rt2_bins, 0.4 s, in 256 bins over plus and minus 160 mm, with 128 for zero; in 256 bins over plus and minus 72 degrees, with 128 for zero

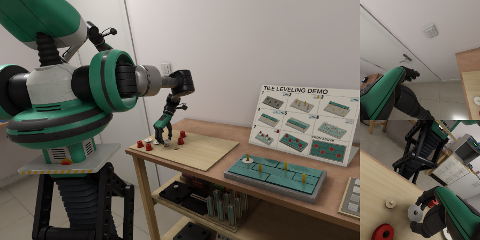R 444 -193 894, -3 2 -100, -82 58 3, 34, tips 16 17 124, 24 68 126, 6 65 125, -9 41 57, -21 41 52. L 548 61 1295, 0 0 -100, -100 0 0, 96, tips 15 12 123, 21 -106 124, 4 -106 125, -13 -107 122, -28 -104 102. Base. Camera -705 -555 1412, 92 21 -33, 18 -97 -13

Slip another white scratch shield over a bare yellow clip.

0 127 126 149 128 128 129 203 128 128 128 128 128 128 128 128 128 128 130 127 128 128 128 128 128 128 128 128 128 0 128 128 128 128 128 128 128 128 128 128 128 128 128 128 128 128 128 128
